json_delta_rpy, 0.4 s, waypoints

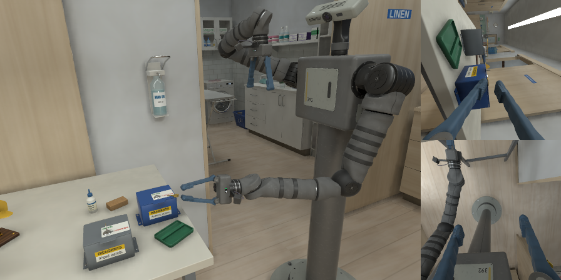R 327 -94 398, 0 0 -100, 11 -99 0, 124. L 714 87 85, 99 -6 10, -11 -23 97, 18. Camera 878 872 521, -30 -90 -30, -94 33 -5

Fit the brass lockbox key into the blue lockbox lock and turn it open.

{"right": {"position": {"x": 0.1, "y": 0.1, "z": 0.0}}, "left": {"position": {"x": 1.1, "y": -0.2, "z": -3.0}, "rotation": {"roll": -13.5, "pitch": 6.2, "yaw": 6.0}}}
